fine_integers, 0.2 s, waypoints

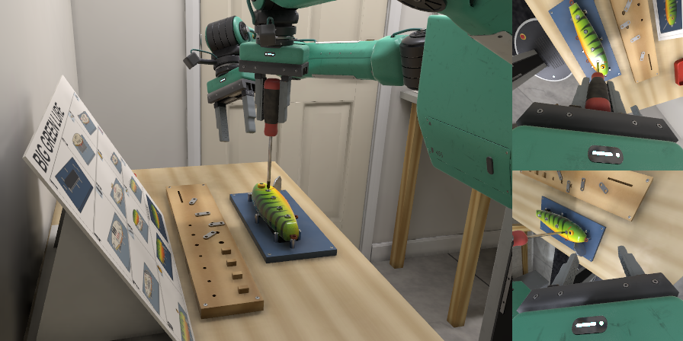R 513 -240 111, 0 49 -87, 50 -75 -43, 70. L 484 -100 181, 0 0 -100, 82 -58 0, 29. Base. Camera 747 725 387, -26 -90 -34, -96 27 3
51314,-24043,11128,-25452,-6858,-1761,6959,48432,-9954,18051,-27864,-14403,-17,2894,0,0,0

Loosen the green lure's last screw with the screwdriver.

51304,-24027,11129,-25452,-6860,-1764,6959,48418,-9898,18163,-30460,-7467,-6,1867,-4,3,2
